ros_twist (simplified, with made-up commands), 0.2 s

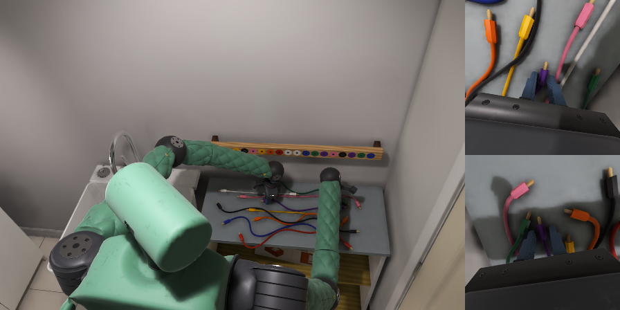R 817 -414 15, 2 -26 -96, -100 -7 0, 28. L 806 -85 16, -5 17 -98, 96 29 0, 22. Camera -262 -316 1534, 64 22 -73, 21 -97 -11

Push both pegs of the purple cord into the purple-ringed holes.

right_twist: {linear: {x: 0.000, y: 0.000, z: 0.000}, angular: {x: 0.00, y: 0.00, z: 0.00}}
right_gripper: {position: 0.028}
left_twist: {linear: {x: -0.002, y: 0.003, z: 0.001}, angular: {x: -0.02, y: 0.00, z: 0.00}}
left_gripper: {position: 0.022}
